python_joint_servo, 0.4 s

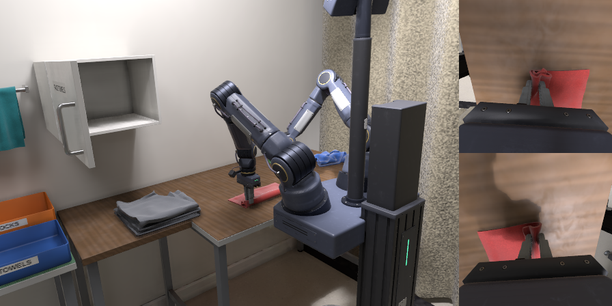R joints 2 52 12 108 -53 38 -36, 426 -130 28, -3 0 -100, -100 1 3, 14. L joints -2 53 11 107 -51 37 -34, 426 108 28, -3 1 -100, 100 0 -3, 15. Torso joints 537. Base. Camera -707 957 665, 80 -53 -28, -57 -82 -6
right.servo_j([0.036, 0.899, 0.211, 1.888, -0.923, 0.662, -0.629])
right.gripper.move(0.014)
left.servo_j([-0.041, 0.920, 0.186, 1.874, -0.898, 0.653, -0.600])
left.gripper.move(0.015)
torso.move(0.537)
base.move(0.000, 0.000, 0.000)

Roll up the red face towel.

right.servo_j([0.125, 0.996, 0.329, 1.666, -0.688, 1.021, -0.886])
right.gripper.move(0.010)
left.servo_j([0.066, 1.015, 0.311, 1.657, -0.663, 1.005, -0.846])
left.gripper.move(0.010)
